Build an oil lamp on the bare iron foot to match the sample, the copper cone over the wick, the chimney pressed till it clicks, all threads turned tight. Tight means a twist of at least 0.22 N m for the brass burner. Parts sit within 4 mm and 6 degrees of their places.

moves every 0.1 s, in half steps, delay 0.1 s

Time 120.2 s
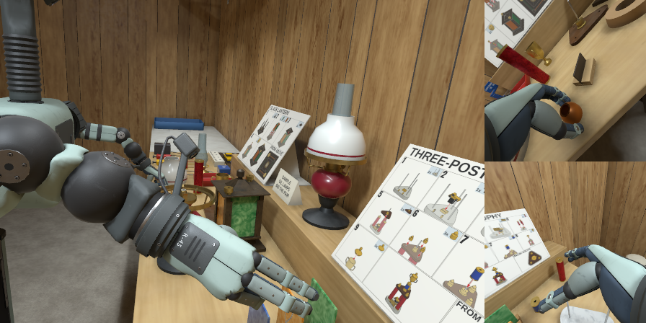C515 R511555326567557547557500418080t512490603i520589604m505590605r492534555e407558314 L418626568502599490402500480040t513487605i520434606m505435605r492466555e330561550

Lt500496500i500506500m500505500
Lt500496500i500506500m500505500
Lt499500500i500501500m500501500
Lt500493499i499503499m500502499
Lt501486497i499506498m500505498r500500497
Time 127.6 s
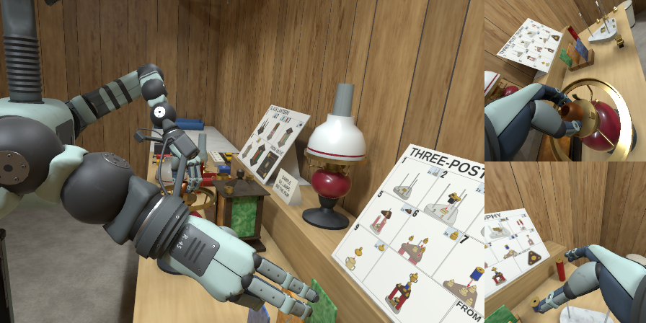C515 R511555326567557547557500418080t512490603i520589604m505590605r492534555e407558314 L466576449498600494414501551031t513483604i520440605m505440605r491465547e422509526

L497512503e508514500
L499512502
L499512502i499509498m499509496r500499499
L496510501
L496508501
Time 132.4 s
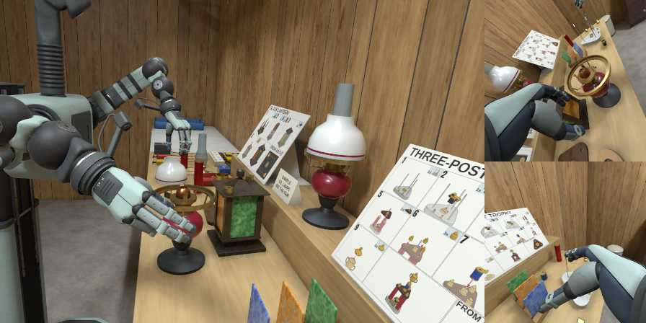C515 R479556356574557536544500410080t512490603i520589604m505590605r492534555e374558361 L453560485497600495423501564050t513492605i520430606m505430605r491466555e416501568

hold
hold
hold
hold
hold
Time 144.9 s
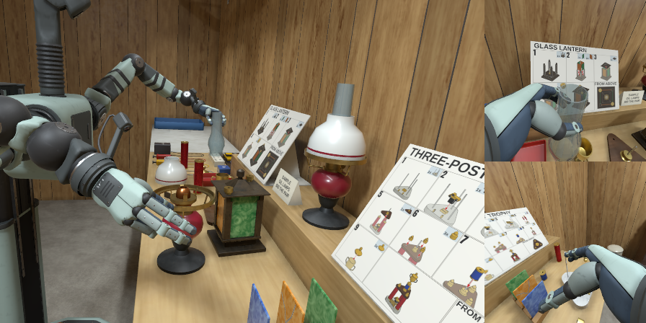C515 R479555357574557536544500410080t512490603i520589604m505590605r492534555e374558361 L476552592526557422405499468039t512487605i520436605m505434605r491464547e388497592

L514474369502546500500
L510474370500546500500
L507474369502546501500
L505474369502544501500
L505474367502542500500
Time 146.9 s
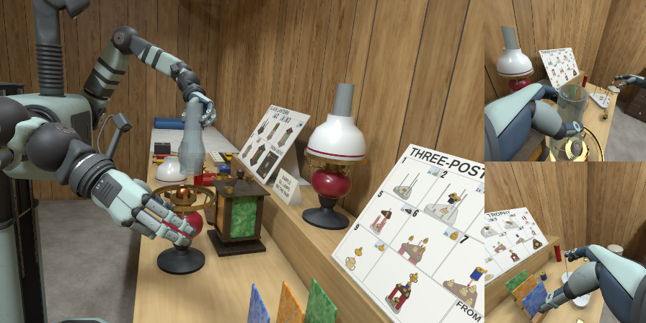C515 R479555356574557536544500410080t512490603i520589604m505590605r492534555e374558361 L468534456474559423405498531039t514487605i520436605m505434605r491464547e400481531

L482510443e508508484
L489518472e514510497
L493522489e516510500
L496514499
hold
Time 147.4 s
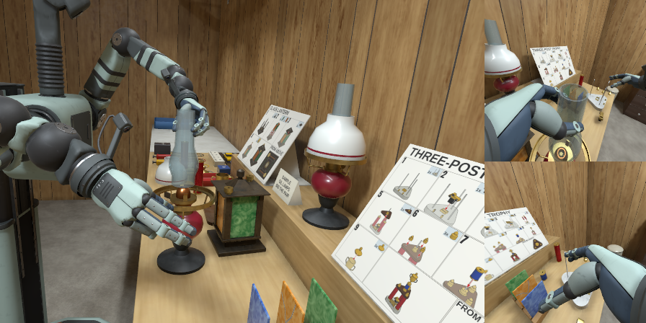C515 R479555356574557536544500410080t512490603i520589604m505590605r492534555e374558361 L466539448474558423405499531039t514487605i520436605m505434605r491464547e402482529

hold
hold
hold
Lt503458483i498523494
hold
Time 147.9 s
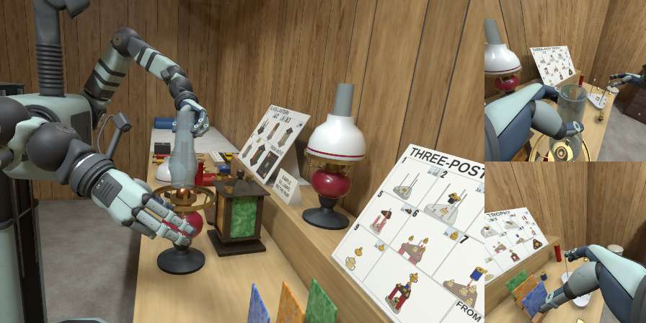C515 R479555356574557536544500410080t512490603i520589604m505590605r492534555e374558361 L466539448474559423405499531039t514487605i520436605m505434605r491464547e402482529

hold
hold
hold
L497500505
L498500507
hold
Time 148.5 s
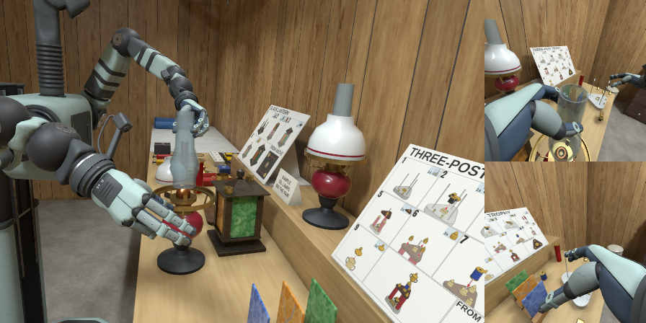C515 R479555356574557536544500410080t512490603i520589604m505590605r492534555e374558361 L466539448474559423405499531039t512487605i521436605m505434605r491464547e402482529

hold
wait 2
L495500505
L494504508
L494508508
L495510505
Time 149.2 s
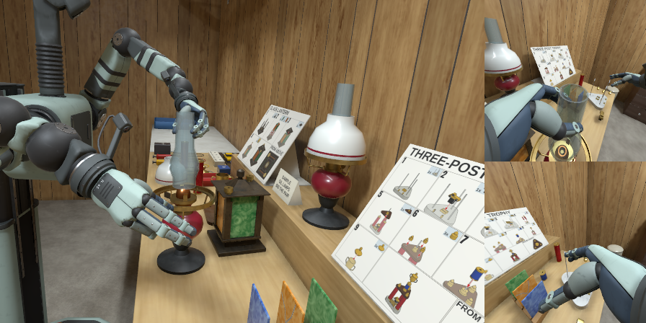C515 R479555356574557536544500410080t512490603i520589604m505590605r492534555e374558361 L466540449474558423405499531039t512487605i521436605m505434605r491464547e402482530

L497510503
L497510503
L497510503
L497510503t506458482
L499510502
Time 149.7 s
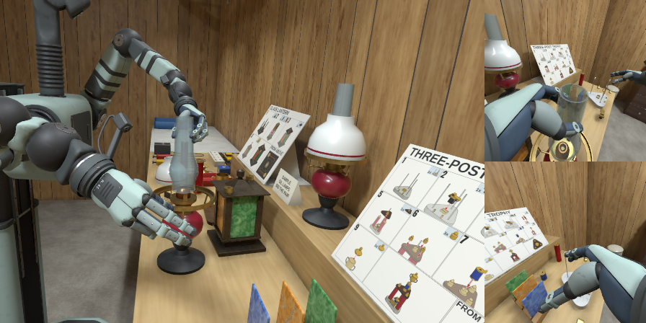C515 R479555356574557536544500410080t512490603i520589604m505590605r492534555e374558361 L465543449474558423405499531039t512487605i521436605m505434605r491464547e403483530

L499510502
L499510502
L497512503
L497510503
L496510501
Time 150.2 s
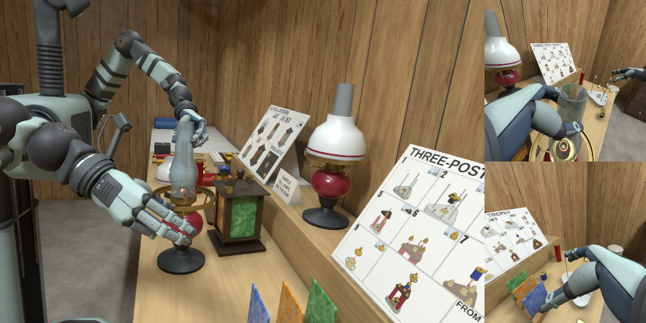C515 R479555356574557536544500410080t512490603i520589604m505590605r492534555e374558361 L466546449474558423405499531039t514487604i521436605m505434605r491464547e405484529

L496508501
L497506503
hold
L497498503
hold
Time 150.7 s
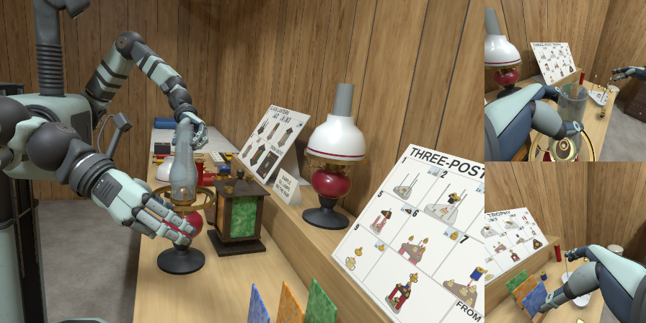C515 R479555356574557536544500410080t512490603i520589604m505590605r492534555e374558361 L466547449475558423405499531039t514487604i521436605m506434605r491464547e405484529

L496498501
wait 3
L497500503
L497502503
L497506503
L497508503
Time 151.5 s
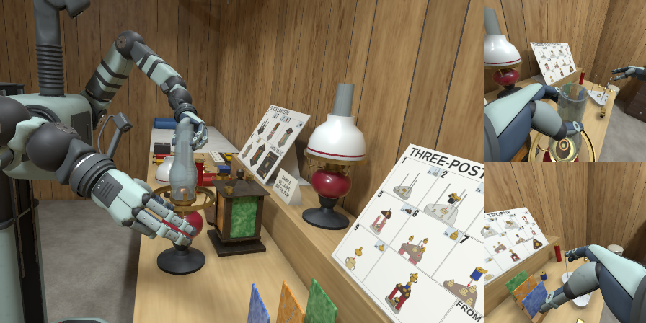C515 R479555356574557536544500410080t512490603i520589604m505590605r492534555e374558361 L466547449475558423405499531039t514487604i521436605m506434605r491464547e405484529

L497510503
L496512501t503459483i496524493
L496514501
L496518501
L497520503
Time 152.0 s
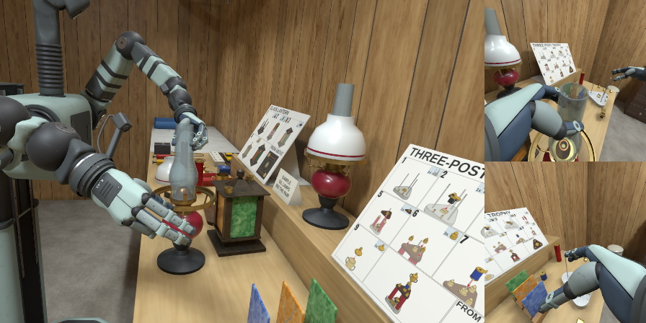C515 R479555356574557536544500410080t512490603i520589604m505590605r492534555e374558361 L466547449475558422405500531039t515487604i520436605m506434605r491464547e406485529

L497522503
L497524503
L496526501
L499498502500500500500
L496498501502500501500
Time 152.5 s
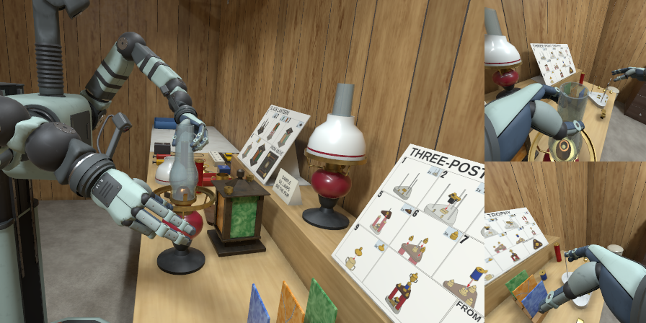C515 R479555356574557536544500410080t512490603i520589604m505590605r492534555e374558361 L466548449475557422405501531039t516487604i521436605m506434605r491464547e406485529

hold
hold
L495502503
hold
L497502503503500503500
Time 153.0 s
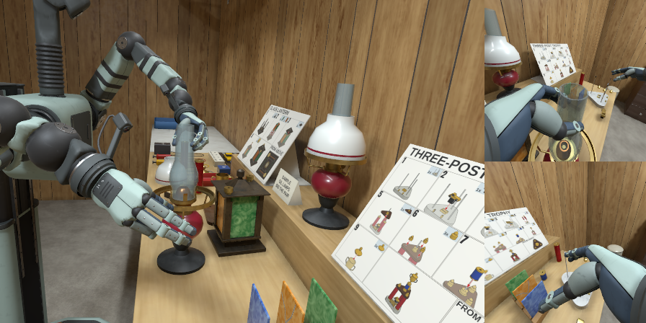C515 R479555356574557536544500410080t512490603i520589604m505590605r492534555e374558361 L466547449475558422405501531039t515487604i520436605m505434605r491464547e406485529

L497500503
L494498501
L494498501
hold
L497498503t505458483i498523493
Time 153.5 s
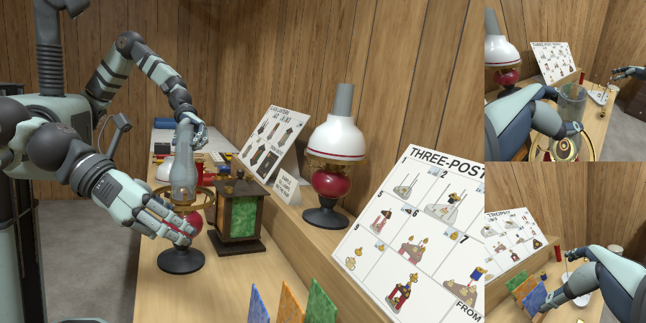C515 R479555356574557536544500410080t512490603i520589604m505590605r492534555e374558361 L466547449475559423405499531040t514488604i520436605m505434605r491464547e405484529

hold
Lt503467490i499518496m499517495
Lt501488498i499506499m500506499
Lt500501500i499500500m500500501
L497498503i499499500m500499500
Li500499500
Lt500499500i500499500m500499500
L499496504t500502500i500497500m500498500
L502486516t500506500i500494500m500494500r500501502
L505474530t500508499i500490499m500489499r500501504
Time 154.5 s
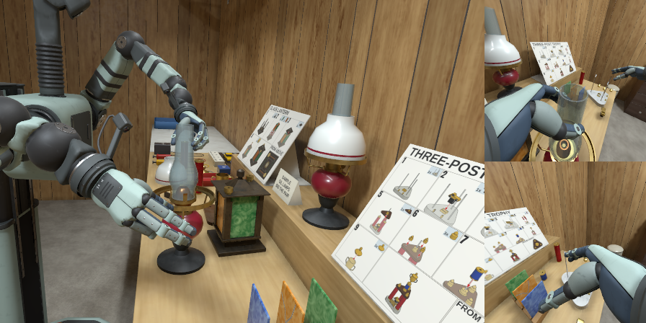C515 R479555356574557536544500410080t512490603i520589604m505590605r492534555e374558361 L466546450474559423405499531049t513491604i520431606m505429606r491464547e405484530

L510462543t499509500i500490500m500488500r500501504
L515454552t499509500i500490500m500489500r500501505
L514456550r500501504
L510464541i500498500m500498500r500501504
L504478524m500501500
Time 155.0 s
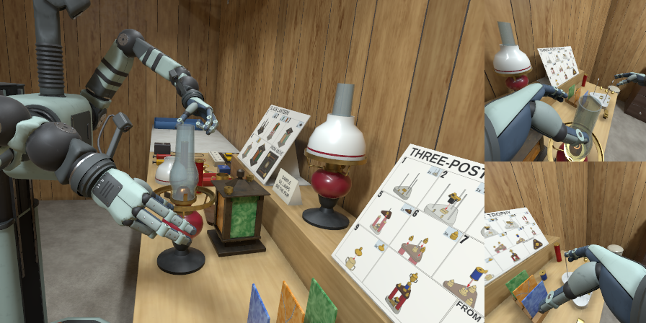C515 R479555356574557536544500410080t512490603i520589604m505590605r492534555e374558361 L469536461474559423405499531074t512503604i520418605m505416605r491466554e402481538

Lm500502500
Lm500502500
L498500500m500502500
hold
Lt500501500i499499500m500506499
Lt500503500i497496500m499523493
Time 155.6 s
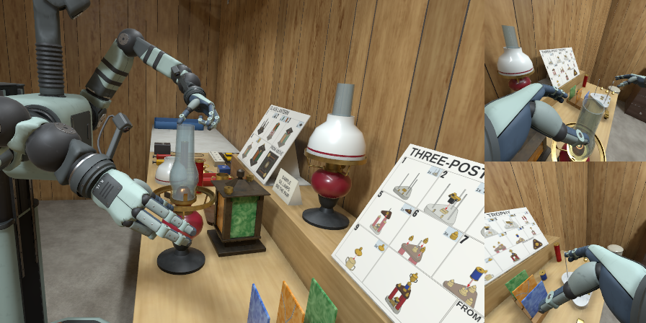C515 R479555356574557536544500410080t512490603i520589604m505590605r492534555e374558361 L470535462474559423405499531072t512503604i520418605m505418605r491466555e402481539

Lt500505500i494494499m499540476
Lt500506499i494495498m500537462
hold
hold
Lm500502494
